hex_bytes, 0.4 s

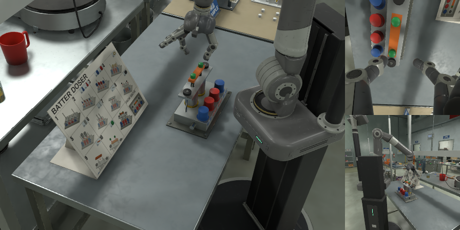R 117 954 1352, -5 100 2, -95 -5 31, 54, tips 0 -44 180, 30 125 157, 0 33 178, -30 119 162. Base. Camera 2017, 2 69 72, 100 -3 0

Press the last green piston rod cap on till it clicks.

62571E4D0800800800AB780084D7E480080080080080080080081C7DF800800800
